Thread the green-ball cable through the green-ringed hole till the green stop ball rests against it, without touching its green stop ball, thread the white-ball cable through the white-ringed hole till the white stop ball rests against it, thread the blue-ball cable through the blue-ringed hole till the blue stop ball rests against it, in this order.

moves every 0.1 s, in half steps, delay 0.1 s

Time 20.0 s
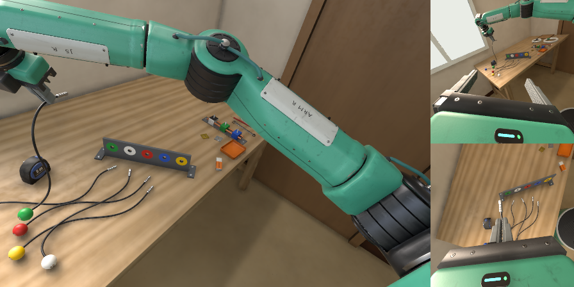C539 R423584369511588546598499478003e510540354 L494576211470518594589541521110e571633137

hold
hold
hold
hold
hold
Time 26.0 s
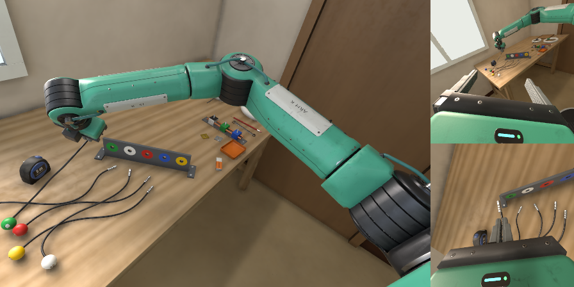C539 R435625385492587549597518485003e527557383 L494576211470518594589541521110e571633137

R529590515497502479500
R522574513496502483500
R518554509497500487500
R511526504
R506506500
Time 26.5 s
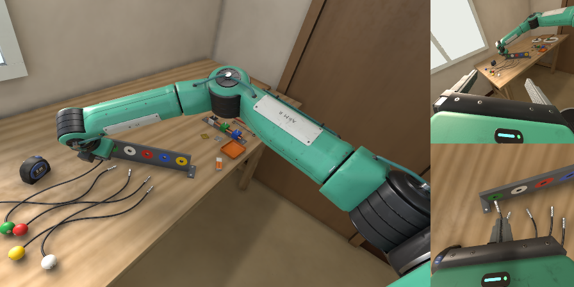C539 R441646389507588546599500483003e523565380 L494576211470518594589541521110e571633137

R504496499500500500500
R502496499
hold
hold
hold
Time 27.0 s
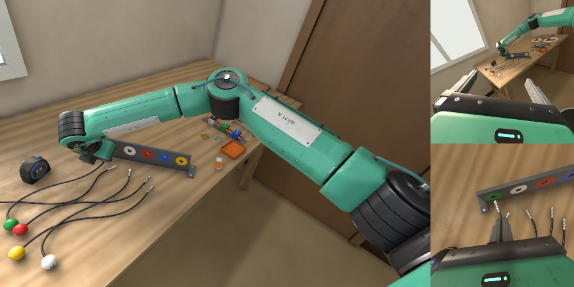C539 R441648389508588546599499484003e523566380 L494576211470518594589541521110e571633137

hold
hold
R502494499
hold
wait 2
R504496507
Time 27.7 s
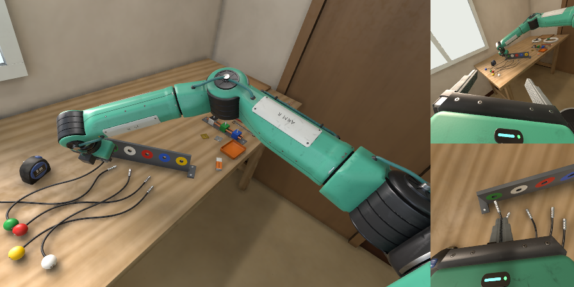C539 R441647389508588546599499484003e523566380 L494576211470518594589541521110e571633137

R506496516
R506496519
R504496520
R501498526
R503500534
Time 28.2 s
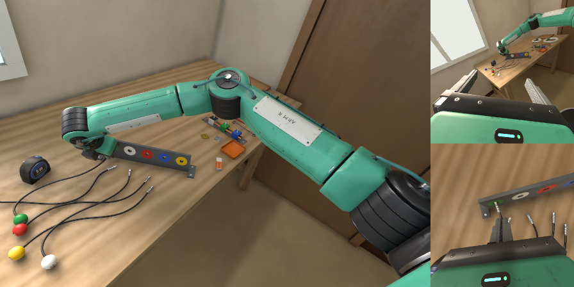C539 R441647393508588546599499484003e524566381 L494576211470518594589541521110e571633137

R503500537
R503498537
R502498524
hold
hold
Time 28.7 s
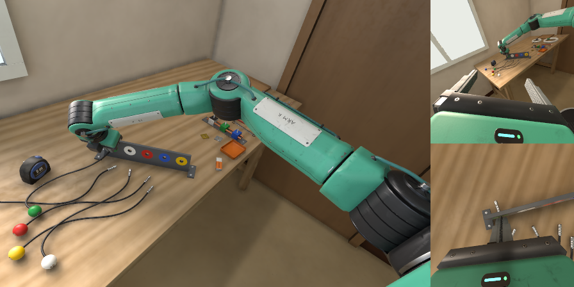C539 R441648402508588546599499484003e525567382 L494576211470518594589541521110e571633137

hold
hold
R503496497500502500540
R503496497500502500540
R503496497500500500534
hold
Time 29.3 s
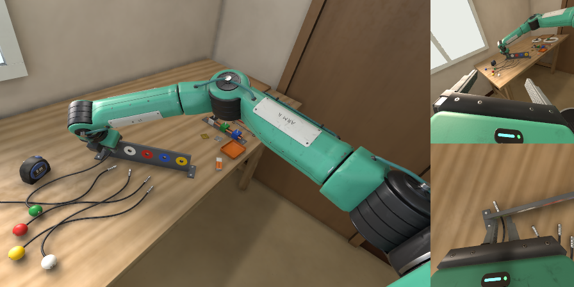C539 R441648402509588546599499483031e524567382 L494576211470518594589541521110e571633137

hold
hold
R502482499498498504500
R502456496492496512500
R505436496484494519500e544476539
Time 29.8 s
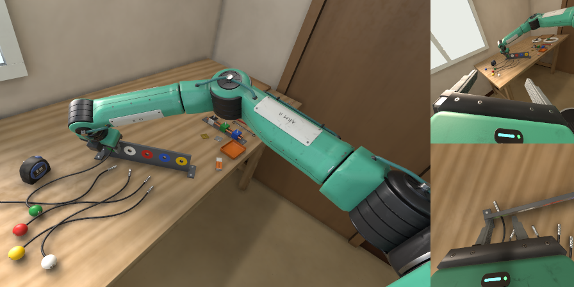C539 R441647402507589546599500484044e525567383 L494576211470518594589541521110e571633137

R507430502481492524500e559478547
R509446513480490525500
R511468528479490528500
R513488536478490527500
R514496541478490527500
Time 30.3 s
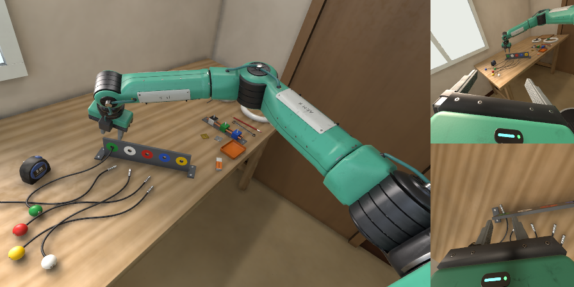C539 R442634405483594529597520490044e542564396 L494576211470518594589541521110e571633137

R510508533478490527500
R503528521481490524500
R493546511484492521500
R488556502489494518500
R487558498490496513500
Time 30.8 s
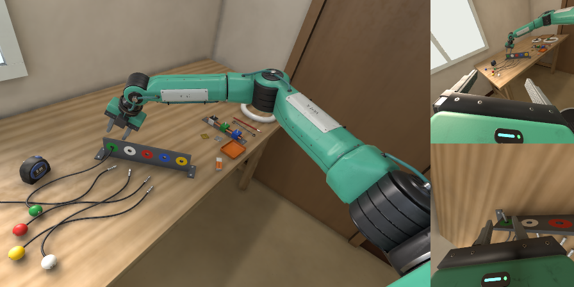C539 R443639412464592511592537493044e554569403 L494576211470518594589541521110e571633137

R489552496492496512500
R493536498492496509500
R499514498497498505500
hold
R503496497
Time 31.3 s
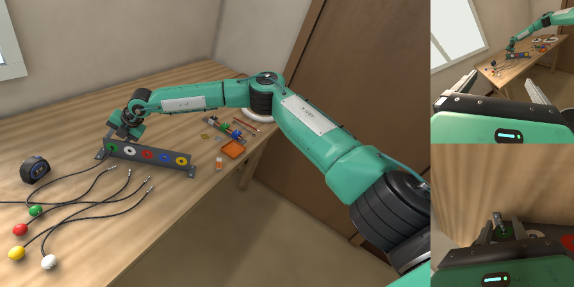C539 R440651411455589504589545493044e553571402 L494576211470518594589541521110e571633137

hold
hold
R502496499500500500460
R502496499500500500460
R503496497500500500465
hold
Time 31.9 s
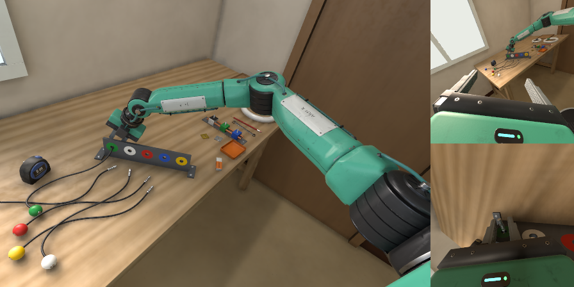C539 R440651411455589504589545493014e553571402 L494576211470518594589541521110e571633137

R505496503
R515496527502502499500
R528498552503504495500
R545498572505506493500
R562500582506508492500
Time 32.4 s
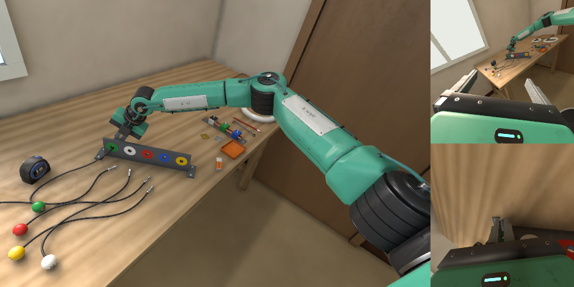C539 R442651417457590505590544492007e554571403 L494576211470518594589541521110e571633137

R576500580508508491500
R582500572507508489500
R587500571507510489500
R588500572508510491500
R588500572508508491500
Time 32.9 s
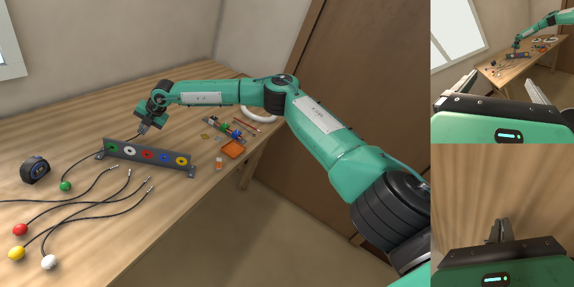C539 R460651436465593513592537487007e566572407 L494576210470518594589541521110e572633137

R588500572508508491500e547510509
R587500571508508491500e546514508
R581498565508508491500e541512508
R573498558508510491500e532506504
R565500552508510491500
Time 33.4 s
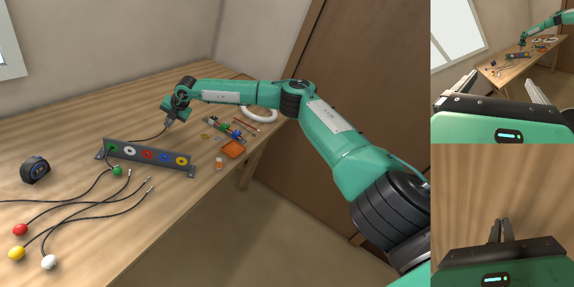C539 R482652455473594521594531483007e581575411 L494576211470518594589541521110e571633137

R552500542505506493500
R541502533
R535504528502502499500
R534506531503504497500
R532506531
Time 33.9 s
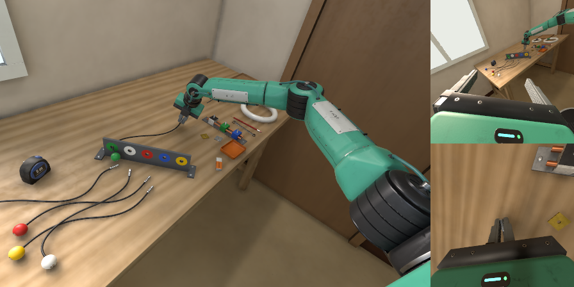C539 R494653466479594526594527479007e586576411 L494576211470518594589541521110e572633137

R528506524503502497500
R517506501503502497500
R505506478
R496506464502502499500
R493508461500502497500e499502498
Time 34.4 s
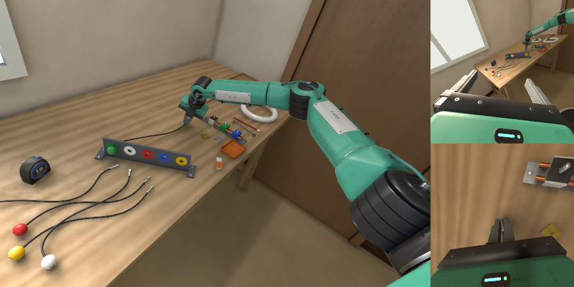C539 R499656469481594528594525478007e588575411 L494576211470518594589541521110e572633137

R493508464e499506498
R494506468502502499500e497504500
R499502480e497498500
R501498492
hold
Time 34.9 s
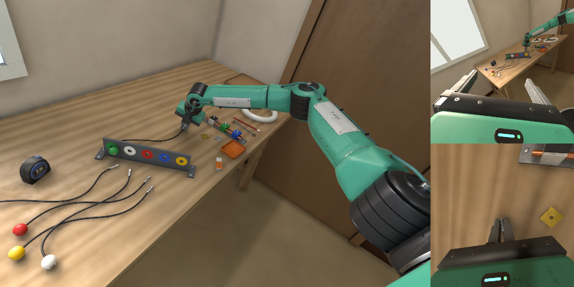C539 R497658461483594530594524476007e588576411 L494576211470518594589541521110e571633137

hold
hold
hold
hold
hold
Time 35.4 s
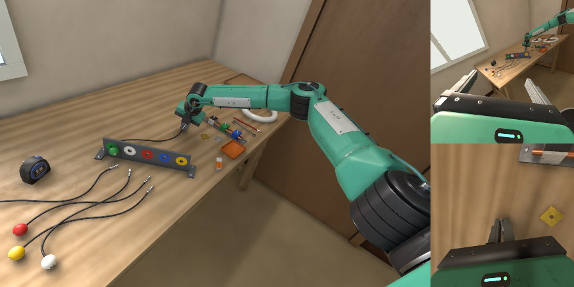C539 R497658461483594529594524476007e588576411 L494576211470518594589541521110e571633137

hold
hold
hold
hold
hold
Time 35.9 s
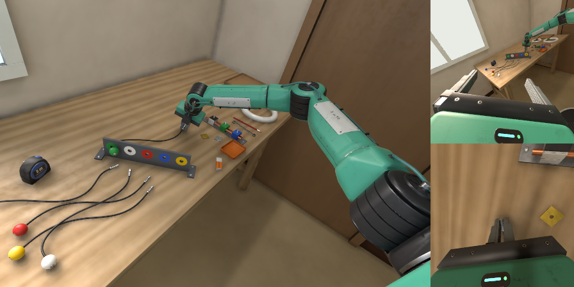C539 R497658461483594529594524476007e588576411 L494576211470518594589541521110e571633137

hold
hold
R503496497500500500518
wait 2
R502498499
R500484494502498499500
R494456484503498497500
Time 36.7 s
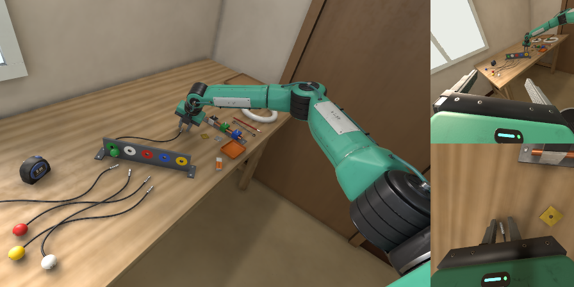C539 R497658461483594529594524476025e588576411 L494576211470518594589541521110e571633137

R486436462505498496500
R475434437508496494500
R464444418508496491500
R458456407508496491500
R455464401506496492500
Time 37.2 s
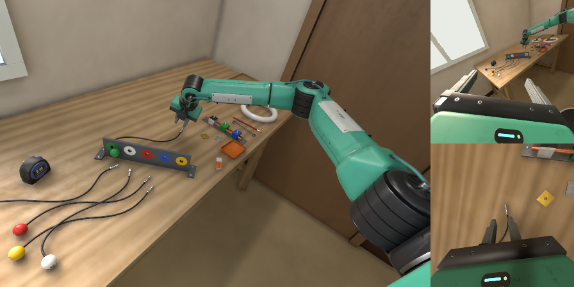C539 R492645449487593533596521480025e589574412 L494576211470518594589541521110e571633137

R458466402506496492500
R460464400506496492500
R460464400509494492500
R457470400508494494500
R457476400506496492500
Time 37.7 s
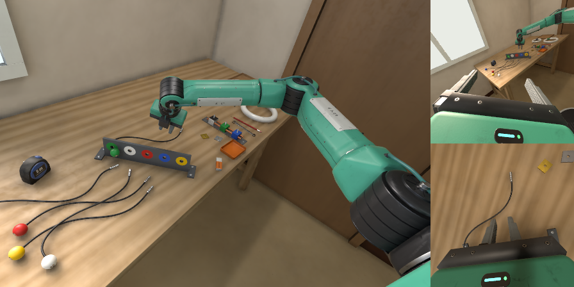C539 R481636424492592539598515486025e578572410 L494576211470518594589541521110e571633137

R456484399506496492500
R456490399506496492500
R458502402508496491500e413490469 Le500500500
R460518403508494491500
R461536415509494492500
